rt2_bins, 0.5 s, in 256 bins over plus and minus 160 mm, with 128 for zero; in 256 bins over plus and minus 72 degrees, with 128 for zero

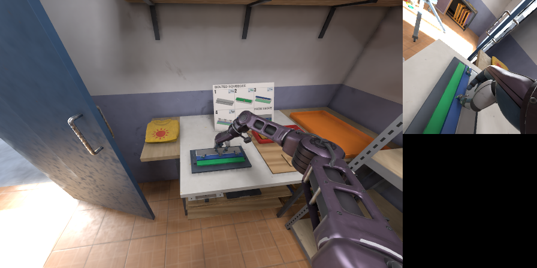R 584 -171 78, 0 0 -100, 19 98 0, 11, tips 13 23 104, 13 56 105, 5 37 62, -8 33 56, -18 33 50. Base. Camera 137 -14 553, 78 -11 -62, -14 -99 0

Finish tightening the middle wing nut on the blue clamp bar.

0 129 127 110 127 128 130 236 128 130 129 128 126 128 128 128 128 128 128 128 128 128 128 128 128 128
